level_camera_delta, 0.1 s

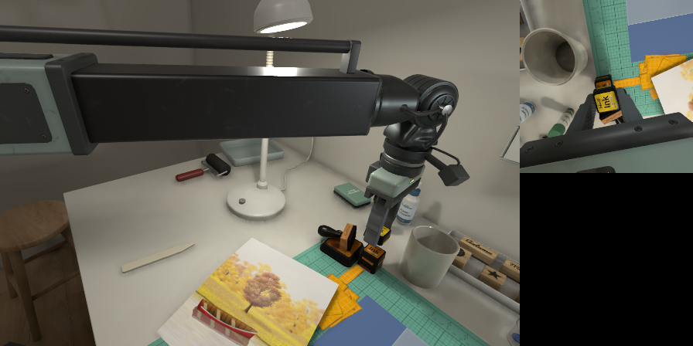R 246 347 394, 1 100 0, -75 1 -66, 38. Camera 438, 2 49 87, 100 -5 0

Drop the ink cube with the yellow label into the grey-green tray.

R473500506500500500496
